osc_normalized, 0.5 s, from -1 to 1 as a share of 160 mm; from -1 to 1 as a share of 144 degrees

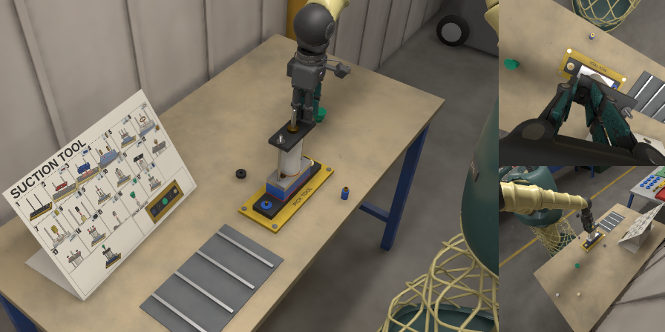R 554 -201 243, 0 0 -100, 31 95 0, 25. Base. Camera 521 848 1058, 11 -71 -69, -99 -16 1

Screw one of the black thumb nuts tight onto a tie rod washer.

[0.001, -0.004, -0.014, 0.000, 0.000, 0.000, 0.58, 0.000, 0.000, 0.000]
